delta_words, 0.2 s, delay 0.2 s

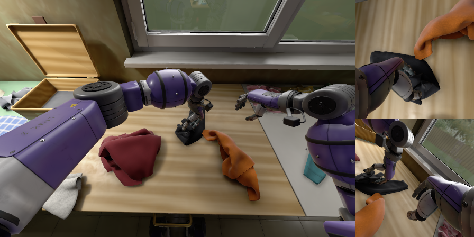R 263 361 306, -8 98 16, -46 -18 87, 40, tips 15 19 124, 21 74 126, 4 74 125, -12 75 122. L 45 470 302, -52 77 -37, -63 -64 -44, 30, tips 15 -24 124, 21 -70 125, 4 -69 126, -12 -70 121. Base. Head 0 53. Camera 1293, 0 79 61, 100 0 0

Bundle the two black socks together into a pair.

R right 0 open 1t500500500m500500500r500500499 L right 15 up 36 away 10 tipaway 4 ccw 3 tipright 4 open 15t500507500i500493500m500492500r500493500 B500500500
